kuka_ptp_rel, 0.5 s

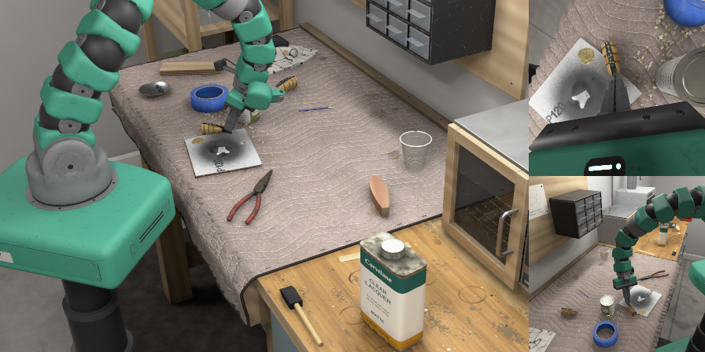R joints 47 15 -22 22 63 22 32, 518 -120 35, 0 43 -90, 100 2 0, 1. Torso joints 421. Camera -1072 -898 980, 78 34 -53, 36 -93 -7

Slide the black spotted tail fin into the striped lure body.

PTP_REL {A1 -0.29, A2 0.12, A3 0.11, A4 0.09, A5 0.24, A6 -0.18, A7 -0.63}
GRIP(4.1)
